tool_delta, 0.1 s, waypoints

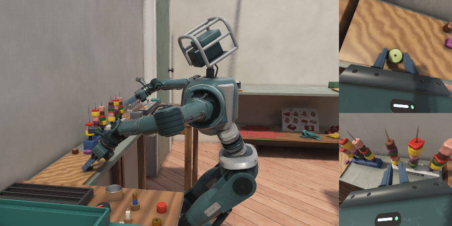R -254 314 1769, -84 50 -21, -24 1 97, 16. L -329 455 1144, -67 73 11, 16 0 99, 44. Base. Camera 1264, 0 21 98, 100 0 0

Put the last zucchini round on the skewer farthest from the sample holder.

R500499500 L500500501501501500500 B501501501
